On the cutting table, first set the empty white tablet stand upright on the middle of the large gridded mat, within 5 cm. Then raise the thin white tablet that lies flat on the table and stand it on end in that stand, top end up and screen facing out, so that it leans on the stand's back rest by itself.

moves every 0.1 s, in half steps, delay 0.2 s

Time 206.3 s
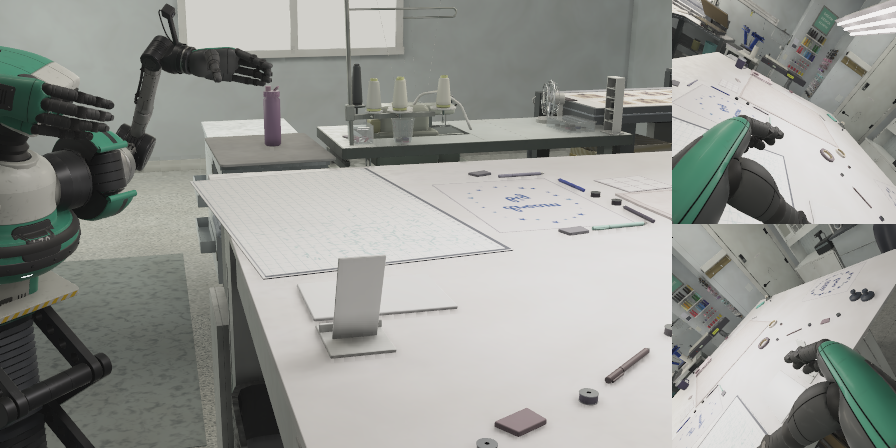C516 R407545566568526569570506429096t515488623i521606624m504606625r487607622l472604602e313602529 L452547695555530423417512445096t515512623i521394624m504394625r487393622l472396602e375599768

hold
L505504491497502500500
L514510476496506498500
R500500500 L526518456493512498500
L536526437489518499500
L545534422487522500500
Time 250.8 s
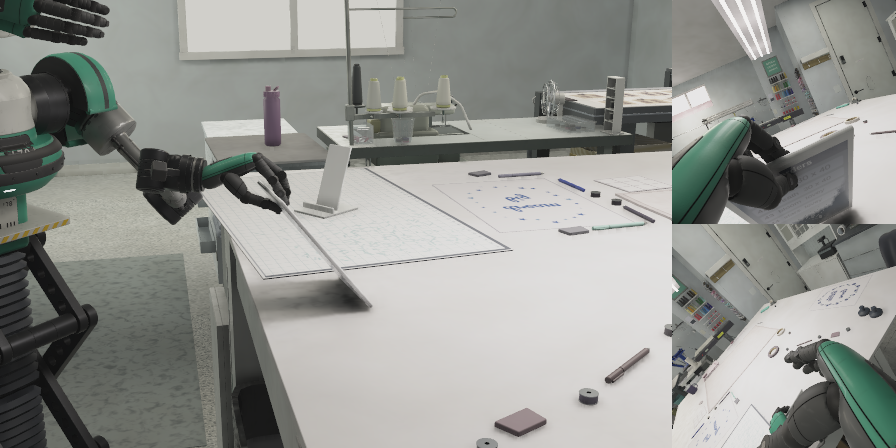C516 R408512565567527569570507429096t515488623i521606624m504606625r487607622l472604602e305565536 L478589594572567483431570482000t516462624i522446626m505447625r487448621l473448609e415607677

L558468514493498526500e532450492
L567470515492498528500e519454479
L576470518492496532500i498529484e515450467
L582468518492496535500
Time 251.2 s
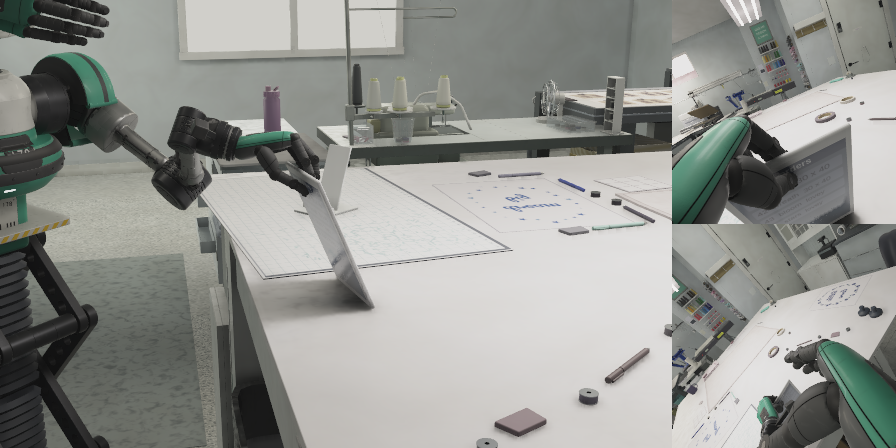C516 R408512565567527569570507429096t515488623i521606624m504606625r487607622l472604602e305565536 L490583596557580481418553478000t516461624i521445627m505447625r487448621l473448609e421598674

L576462518492498532500
L551446515494498521500
L520436518
L493442542500496500500
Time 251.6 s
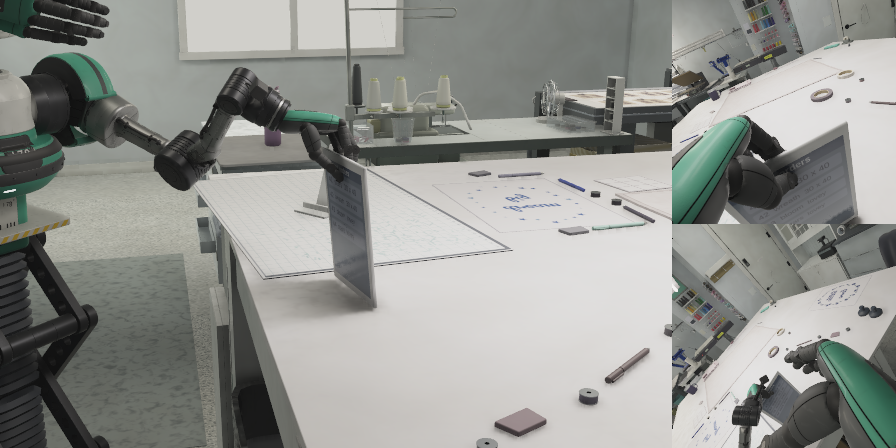C516 R408512564567527569570508429096t515488623i521606624m504606625r487607622l472604602e305565536 L506577599535591477408529474000t516461623i521445626m505447625r487449621l473449609e425582666

L479458576500492500500
L471478601500490500500
L469490611500490500500t504460476i498530484l500501500
L469496613502490499500
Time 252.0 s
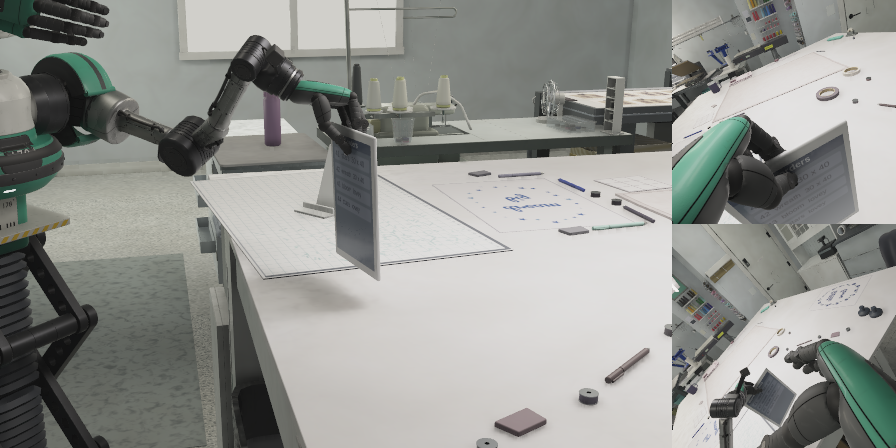C516 R408512564567526569570507429096t515488623i521606624m504606625r487607622l472604602e305565536 L505567610534591477408526470000t516461623i521445626m505447625r487449621l473449609e428584672

L469494613502490499500e505538573
L465494612501490502500e503532573
L465492612501490502500e498528571
L466494613501490502500e496526568
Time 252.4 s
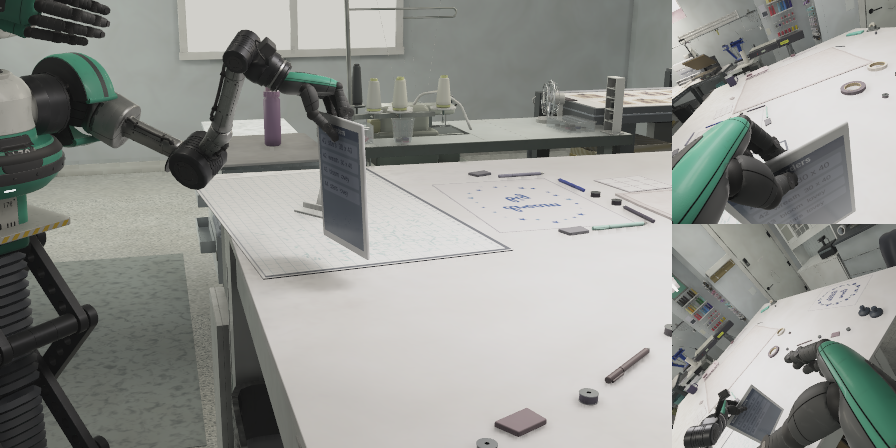C516 R408512565567527569570507429096t515488623i521606624m504606625r487607622l472604602e306565536 L500567629536591479410527465000t516461623i521445627m505447625r487449621l473449609e429591683

L467494615501488502500e492524569
L467494615501488502500t503460476r501503499l500501500e490522567
L467492612500490500500e485522561
L466492610502490499500e474544503
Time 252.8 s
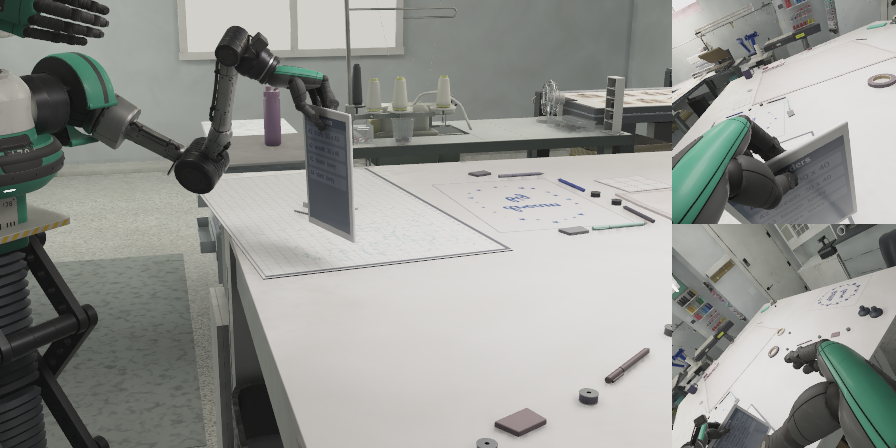C516 R408512565567527569570507429096t515488623i521606624m504606625r487607622l472604602e305564536 L493566655537591482413527458000t516461623i521445627m505447625r487449621l473449609e427598700

L467490612503490500500e465554451
L466496613503488503500l501502499e465546435
L466496613501488502500e473528457
L466496613503488500500e481518474
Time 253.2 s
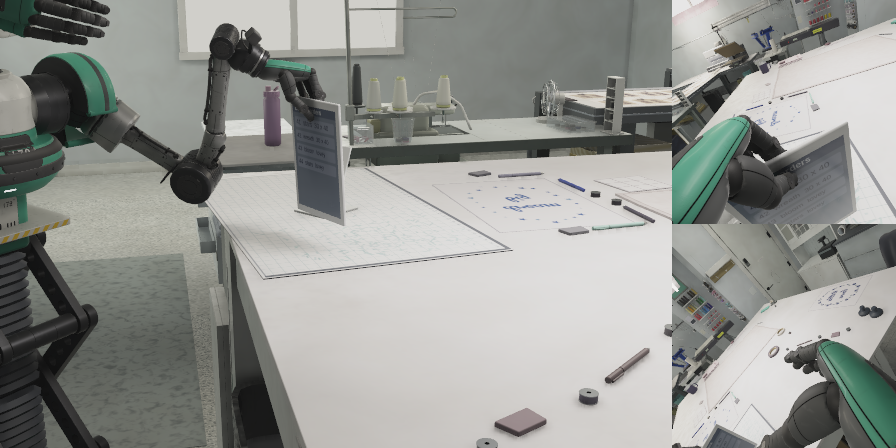C516 R408512565567527569570507429096t515488623i521606624m504606625r487607622l472604602e305565536 L488565675539591483416527453000t516461623i521445627m505447625r488449621l473450609e423605699

L467494615503488500500e492508484
L467494615503488500500t502461476l501501500e500502490
L467494612501488502500e505496496
L475496608501488502500e510490484
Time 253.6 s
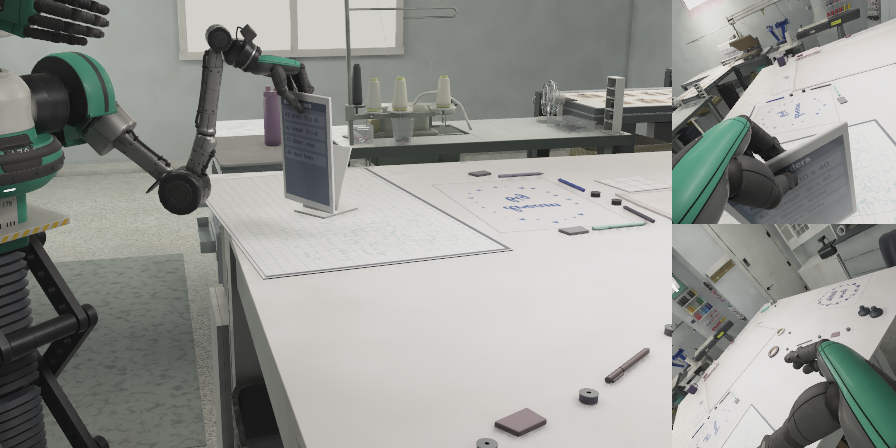C516 R408512565567527569570507429096t515488623i521606624m504606625r487607622l472604602e305565536 L482565697539591486419527447000t516461623i521445627m505447625r488449621l473450609e419609692

L485498602503490500500e513480474
L504506587503492500500e511484486
L524510573503492500500
L538514559
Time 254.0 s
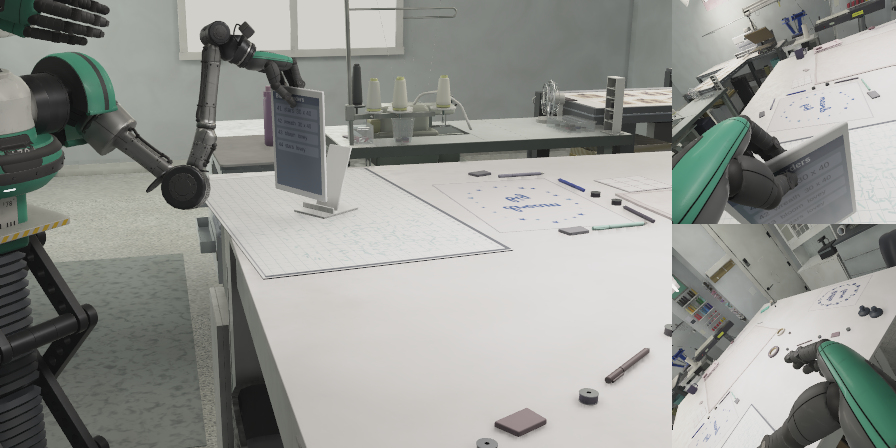C516 R408512565567527569570507429096t515488623i521606624m504606625r487607622l472604602e305565536 L478565722540591489423527442000t516461623i521445626m505447625r488449621l473450609e421605689

L540512550502496499500t501461477l502502499
L532510536502496499500
L522506524
L512500511
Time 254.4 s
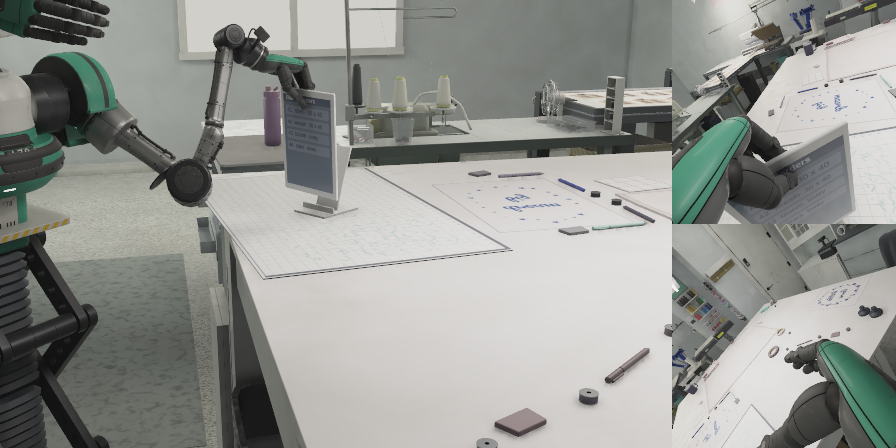C516 R408512565567527569570507429096t515488623i521606624m504606625r487607622l472604602e305565536 L484568732539591491425526439000t516461623i521445626m505447625r488449621l473450609e422604691

L503496503
hold
hold
hold
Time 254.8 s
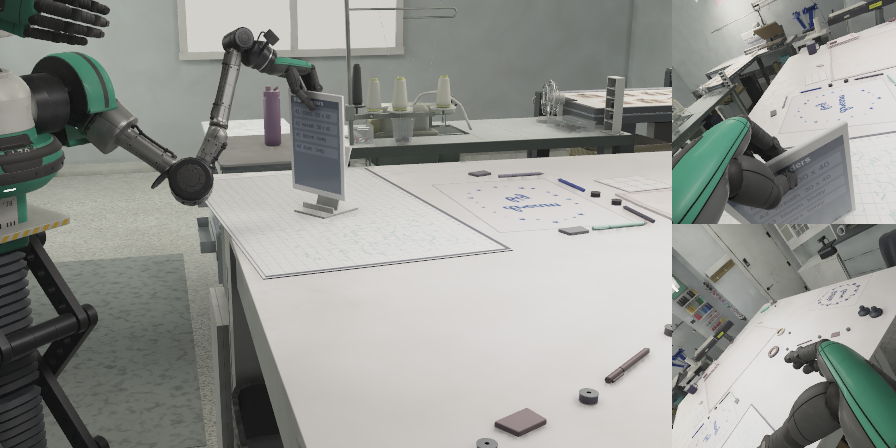C516 R408512565567527569570507429096t515488623i521606624m504606625r487607622l472604602e305565536 L487569735540591491426527439000t516461623i521445627m505447625r488449621l474451609e422604692

hold
hold
hold
Li497531483r500502499l502501499
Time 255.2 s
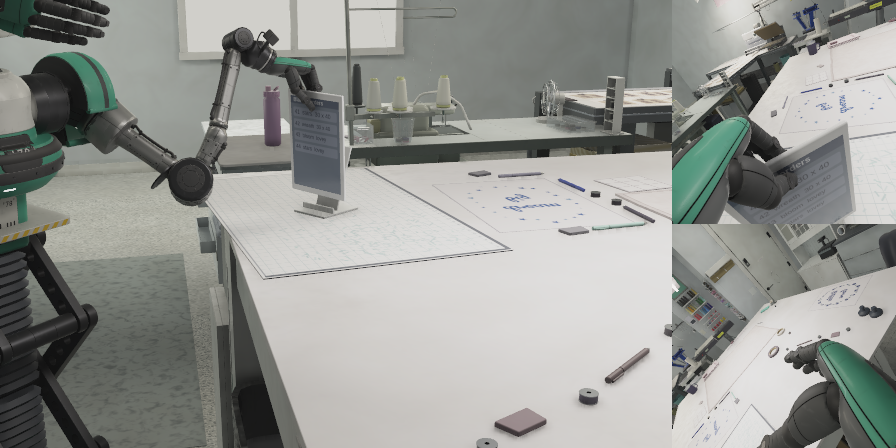C516 R408512565567527569570507429096t515488623i521606624m504606625r487607622l472604602e305565536 L487569735540591492426527439000t516461623i521445627m505447625r488449621l474451609e422604692

hold
hold
Ll501500500
L500500503
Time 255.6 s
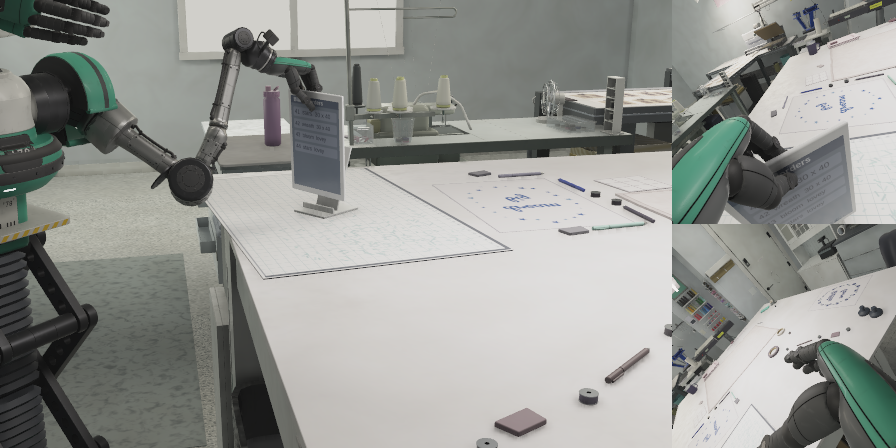C516 R408512565567527569570507429096t515488623i521606624m504606625r487607622l472604602e305565536 L487569735540591492426527439000t516461623i521445626m505447625r488449621l474450609e422604692

L502504506499502498500
L505506506
L504506505499502498500
L504506505
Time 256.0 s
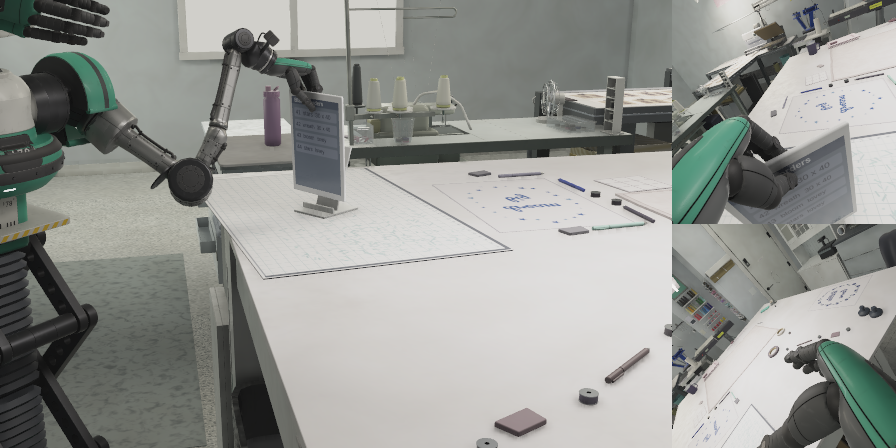C516 R408512565567527569570507429096t515488623i521606624m504606625r487607622l472604602e305565536 L488570736540591491425527439000t516461623i522445626m505447625r488449621l474449609e422605692

L502506506499502498500
L501506504
L500508503t500461477
L499508498
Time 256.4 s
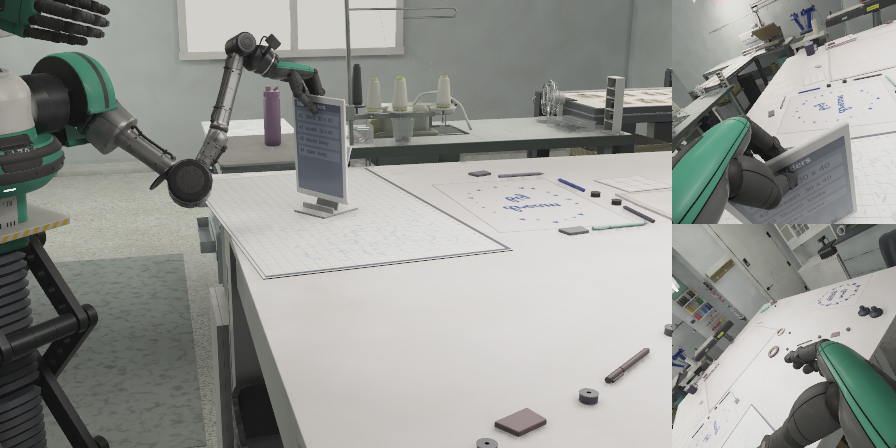C516 R408512565567527569570507429096t515488623i521606624m504606625r487607622l472604602e305565536 L489572737541591490425527440000t516461623i522445626m505447625r488449621l474449609e422605692

L497508500
L497508500
L497508500
L499508498
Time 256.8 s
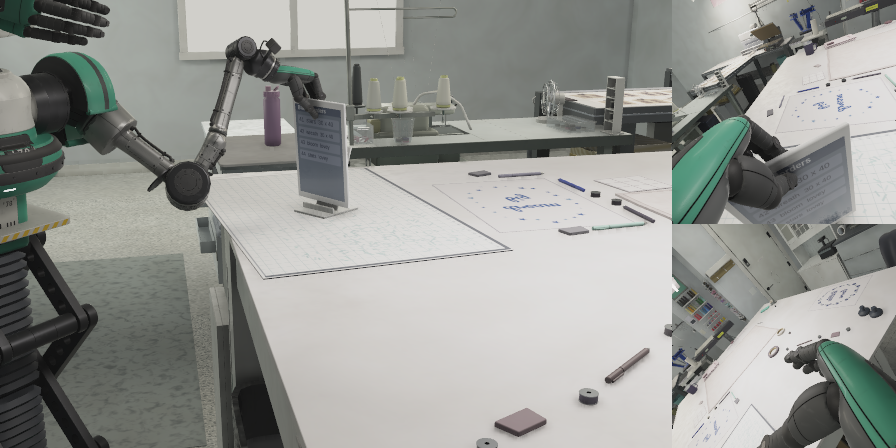C516 R408512565567527569570507429096t515488623i521606624m504606625r487607622l472604602e305565536 L489574737541591490425527440000t516461623i522445626m505447625r488448621l474449609e420607692

L497508500
L498510501
L498508501
L499508498
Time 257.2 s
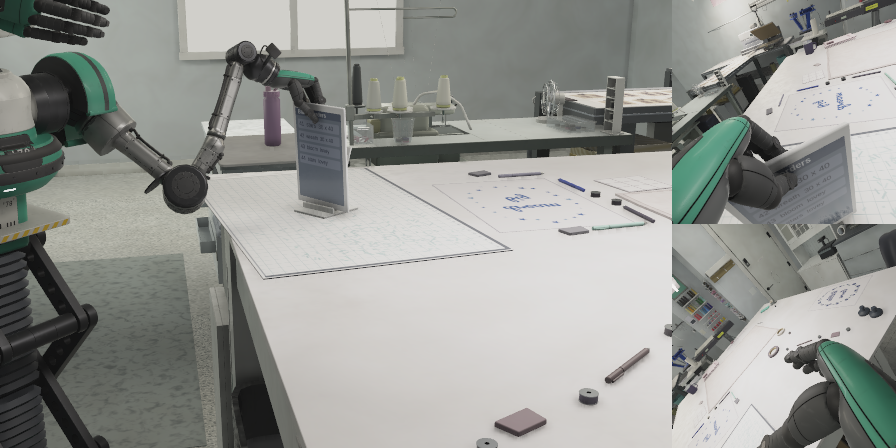C516 R408512565567527569570507429096t515488623i521606624m504606625r487607622l472604602e305565536 L489577737541591490425527440000t516461623i522445626m505447625r488448621l474449609e419608691

L497508500
L498496501t500462478l500502499
L500496500
hold
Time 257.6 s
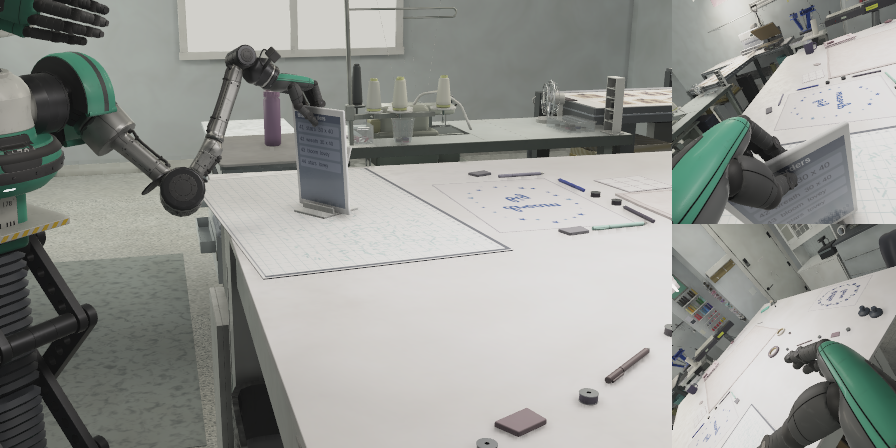C516 R408512565567526569570507429096t515488623i521606624m504606625r487607622l472604602e305565536 L489578737541590490425527440000t516461623i522445626m505447625r488448621l474449609e418609691

L500498500
hold
Lm500511495l502502499
L500496500
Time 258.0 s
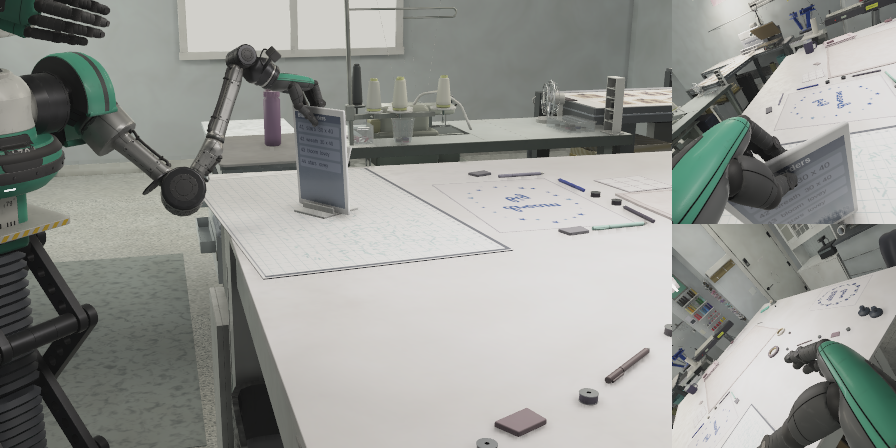C516 R408512565567527569570507429096t515488623i521606624m504606625r487607622l472604602e305565536 L489578737541591489425527440000t516461623i522445626m505447625r488448621l473449609e418609691

L508498509497500503500
L521498522494500508500
L532500536489500512500
L540502542486500514500
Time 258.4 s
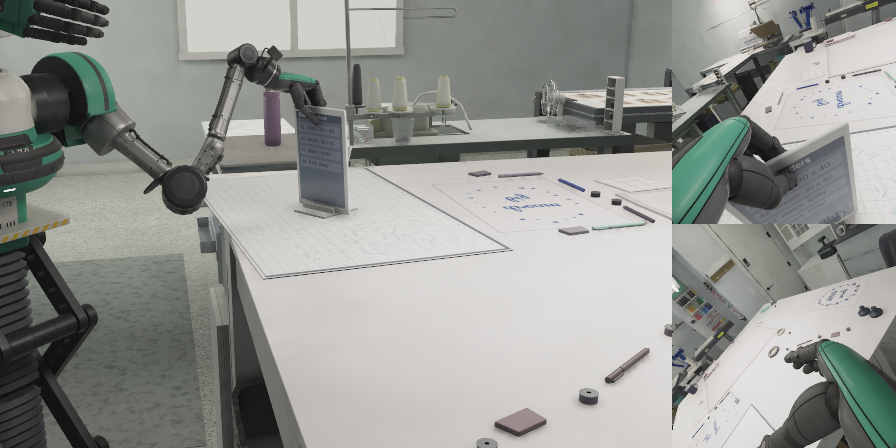C516 R408512565567526569570507429096t515488623i521606624m504606625r487607622l472604602e305565536 L491578739539591487424524439000t516461624i522445626m504447625r488448621l473449609e420607692

L538506544486500514500
L537510542486500514500
L533510537487500513500
L531512532489500512500
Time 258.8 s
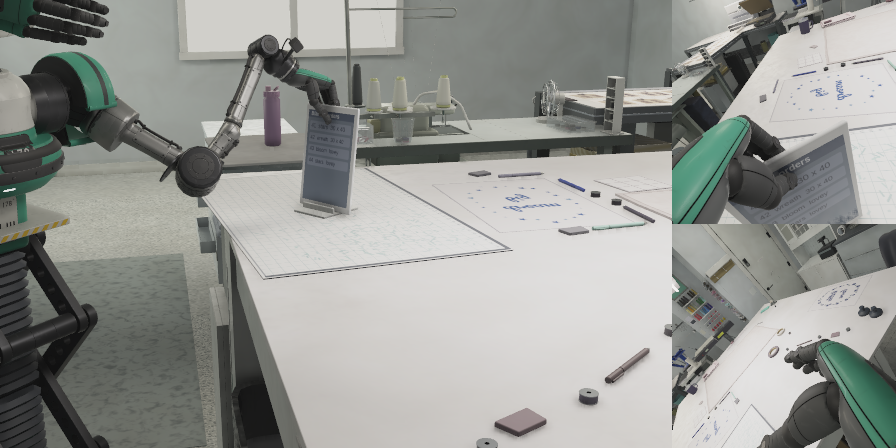C516 R408512565567526569570507429096t515488623i521606624m504606625r487607622l472604602e305565536 L498579747529593478422509438000t516461623i522445627m504447625r488449621l473449609e427598699

L526512528490498510500
L523512525491498508500
L519512520494500505500
L515510516495500504500
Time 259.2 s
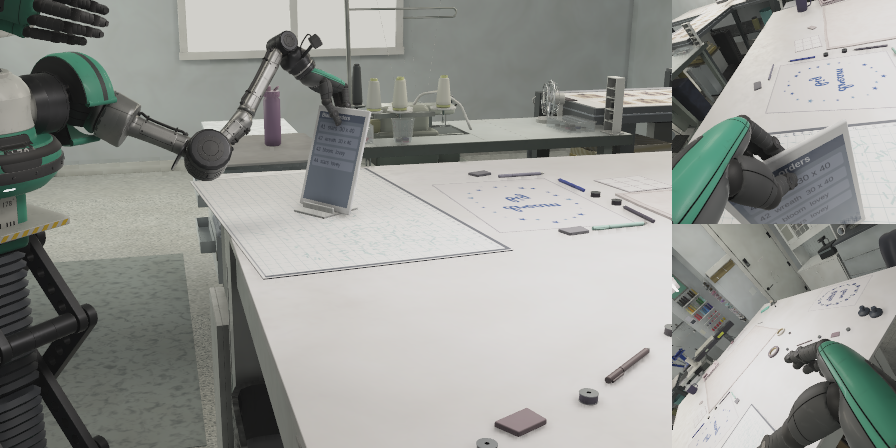C516 R408512565567526569570507429096t515488623i521606624m504606625r487607622l472604602e305565536 L503581752522593471422499437000t516461623i522445627m504447625r488449621l473449609e430592704

L508506509t499462479i496532482m500510494r501502500l502502499
L504504505500500500500
hold
hold
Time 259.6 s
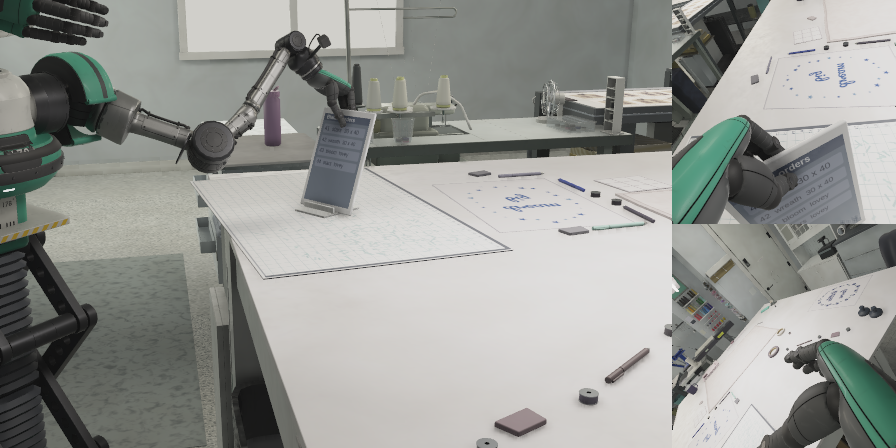C516 R408512565567526569570507429096t515488623i521606624m504606625r487607622l472604602e305565536 L506582754519592467422494438000t516461624i522445627m503447625r488449622l474449609e432589707

hold
L500496500500500500500
hold
hold
L498498501
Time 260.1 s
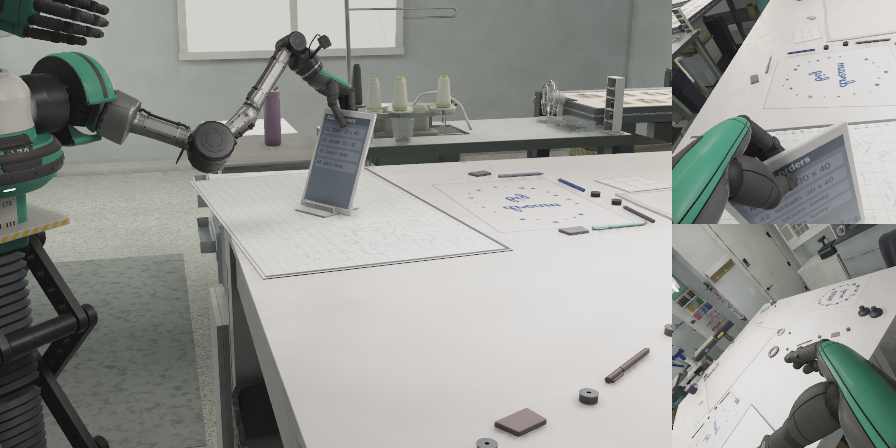C516 R408512565567527569570507429096t515488623i521606624m504606625r487607622l472604602e305565536 L506582754518592467422493438000t516461624i522445626m503448625r488449622l474449609e432588708

L500496500500500500500
hold
hold
L498498501
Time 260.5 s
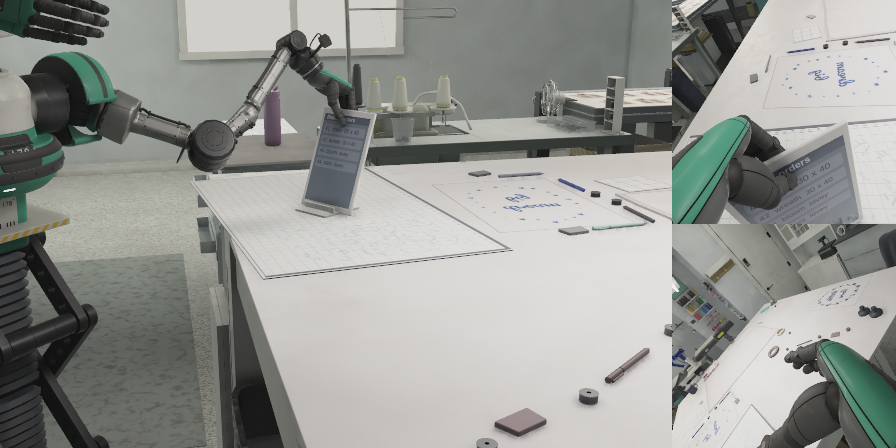C516 R408512565567527569570507429096t515488623i521606624m504606625r487607622l472604602e305565536 L506582754518592466422492438000t516461624i522445626m503447625r488449622l474449609e432588708

L498500501t500466483i497528485m502509495r500502499l501501499
Lt498483494i498514495m501504498r500501500
Lt500501500i501500500m499500500r500499500l500499500
Li501499500m499499500
Lt500502500i501499500m500498500r500498500l500498500
Lt499502499i500499499m500498499r500497500l500497500
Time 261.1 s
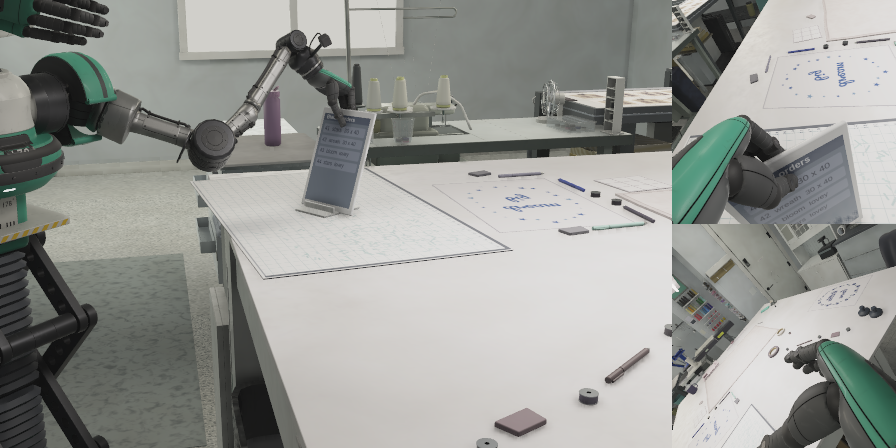C516 R408512565567527569570507429096t515488623i521606624m504606625r487607622l472604602e305565536 L506582755518592466422492438003t516463624i522443627m502446626r488448622l474449608e432588708

L499500498t499503499i500497499m500496499r500496500l500496500
Lt499509500i500490498m500491500r500489500l499488501
Lt499513501i500484498m500489500r499481501l499483501
Lt500510501i499487499m501488501r500487500
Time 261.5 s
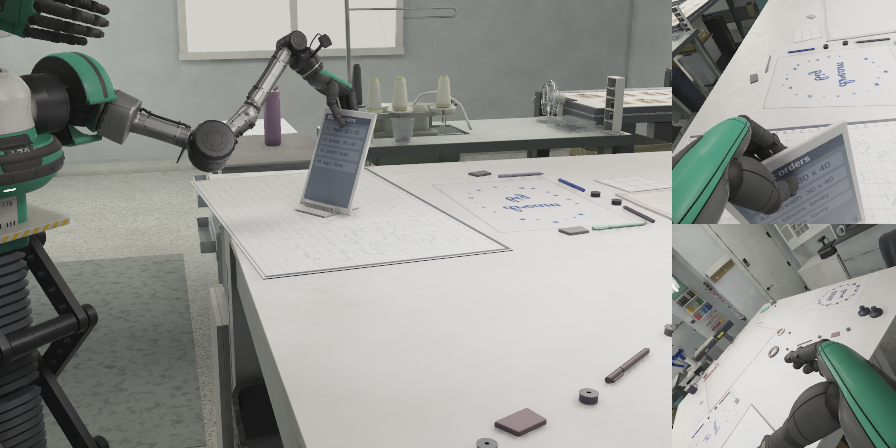C516 R408512565567527569570507429096t515488623i521606624m504606625r487607622l472604602e305565536 L506582754518592466422493438009t516466623i522440626m502443625r488445622l474445608e432588708

Li499495500r500493499l500491500
Li499501500m501496500r500499499l500496500
hold
L503488503503500495500t500506500i500496500m501494500r500494500l500493500
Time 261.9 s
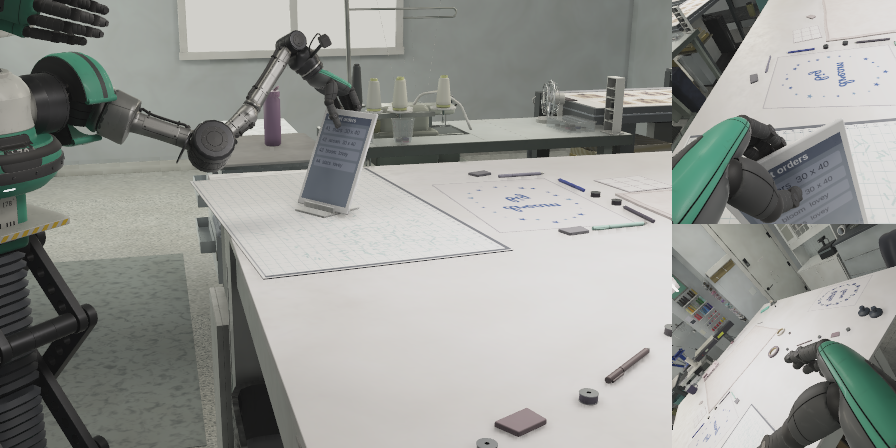C516 R408512565567527569570507429096t515488623i521606624m504606625r487607622l472604602e305565536 L506582754518592466422493438033t515477624i521428625m503430626r488430622l473428609e432588708

L506472508505500491500t500509500i500492500m500491500r500491500l500491500
L507450512507500487500m500492500l500492500
L507434515506500485500t500501500i500500501m500499500r500499500l500500499
L484428505508500481500t500503500i500497500m500497500r500497500l500497500
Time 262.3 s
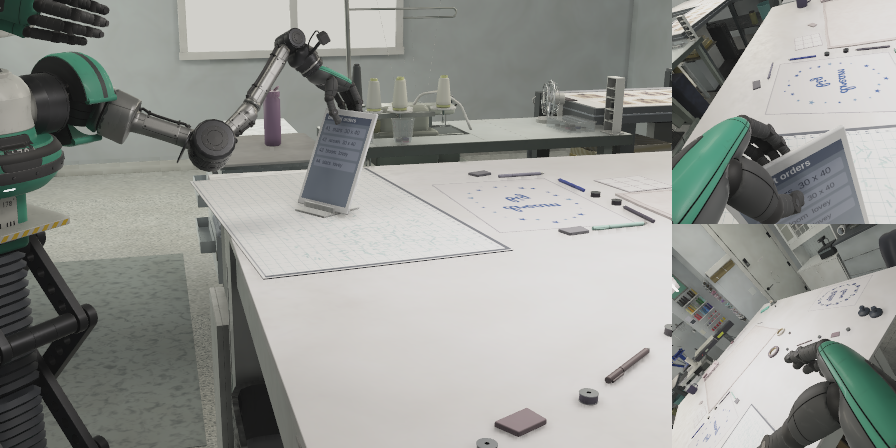C516 R408512565567527569570507429096t515488623i521606624m504606625r487607622l472604602e305565536 L507579755522592468422497438045t515483624i521423625m504423625r488423622l472421609e432588708

L450434489509500480500t500508500i500492500m500492500r500491500l500491500
L419448473509500480500t500514500i500485500m500486500r500485500l501489499
L403460463506500482500t500517500i500483500m500483500r500483500l501489497
L404470462503502485500t500518499i500484500m500482500r500486500l500487494
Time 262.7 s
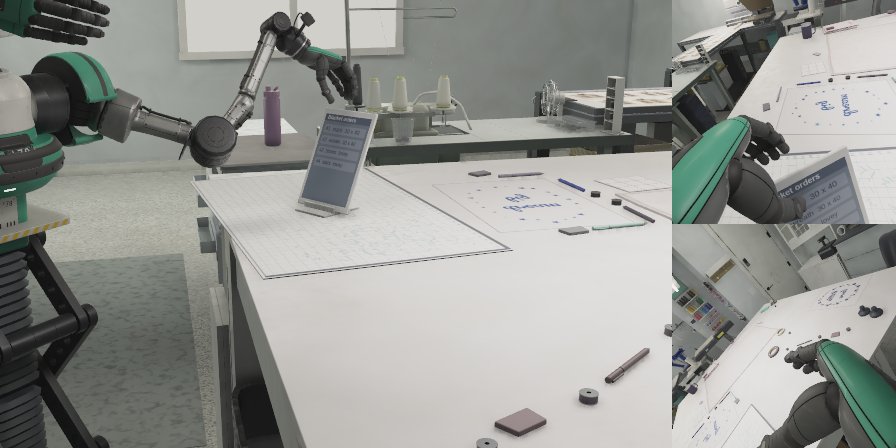C516 R408512565567527569570507429096t515488623i521606624m504606625r487607622l472604602e305565536 L501565756534590474423512438057t515489624i521417625m504417625r488416622l472413610e433586708

L417476467503502487500t500515499i500489500m500485500r500488500l499488495
L440484477502502493500t500510499i500492499r500491500
L462492485502500496500i500496499r500494500l499493496
L480496491
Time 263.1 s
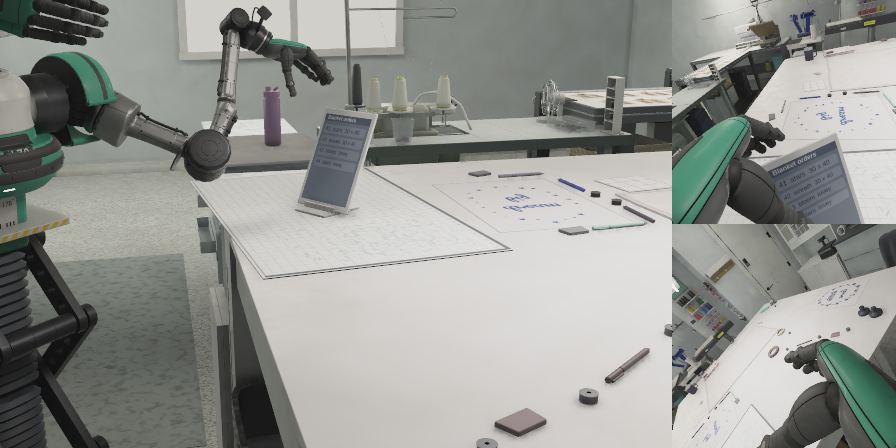C516 R408512565567527569570507429096t515488623i521606624m504606625r487607622l472604602e305565536 L484559749545586477425523438096t515510624i521397625m504396626r488398622l473401605e430592702

hold
hold
hold
hold
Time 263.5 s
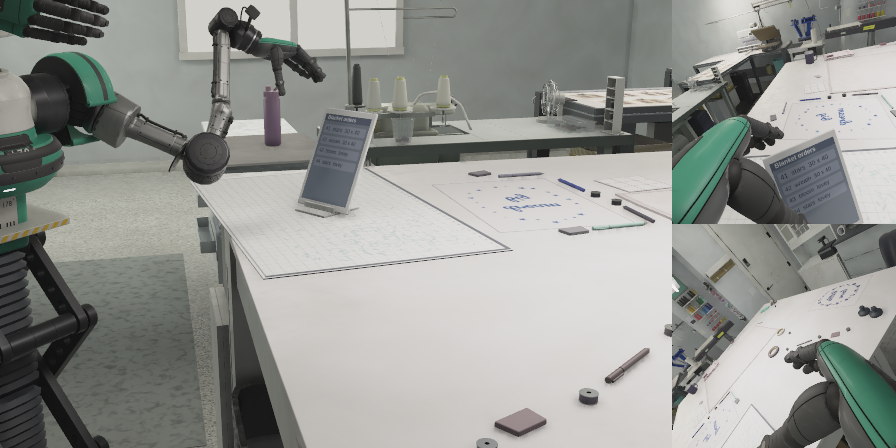C516 R408512565567527569570507429096t515488623i521606624m504606625r487607622l472604602e305565536 L480558748546586477425524438096t515512623i521395624m504394626r488394622l473399604e430593700

hold
hold
L501500502
hold
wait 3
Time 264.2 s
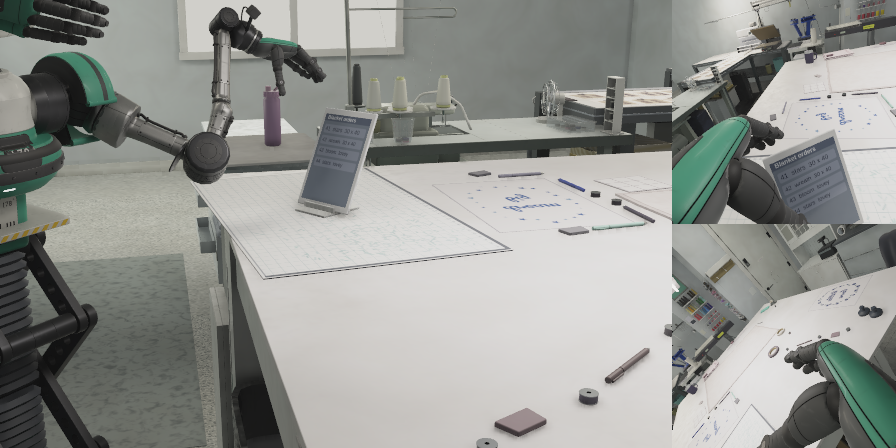C516 R408512565567527569570507429096t515488623i521606624m504606625r487607622l472604602e305565536 L480558748545586477425523438096t515512623i521395624m504394626r488394622l473399604e430593701

hold
hold
hold
hold
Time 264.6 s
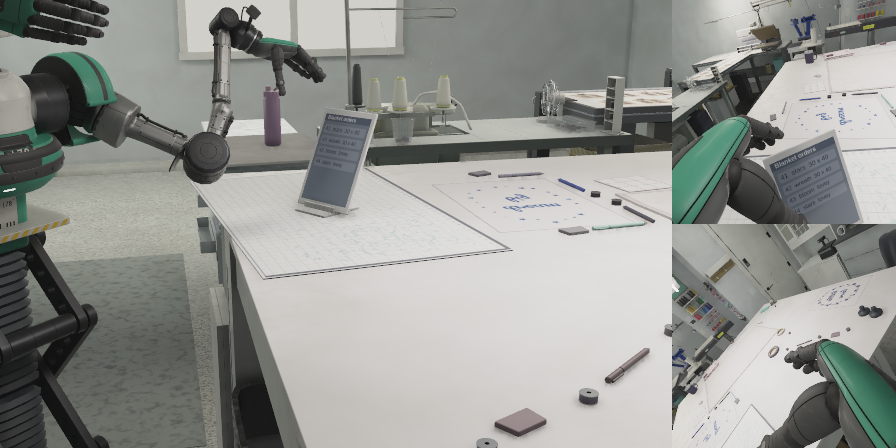C516 R408512565567527569570507429096t515488623i521606624m504606625r487607622l472604602e305565536 L480558748545586477425523438096t515512623i521395624m504394626r488394622l473399604e430593701

hold
hold
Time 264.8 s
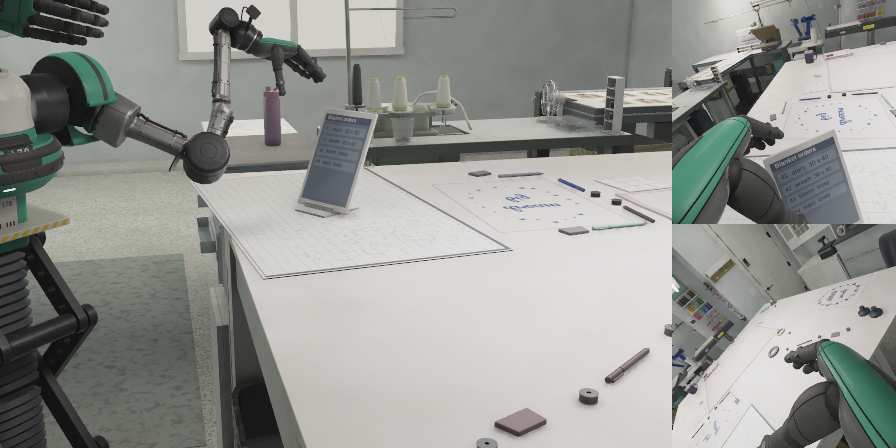C516 R408512565567527569570507429096t515488623i521606624m504606625r487607622l472604602e305565536 L480558748545586477425523438096t515512623i521395624m504394626r488394622l473399604e430593701

hold
hold
hold
hold
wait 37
done
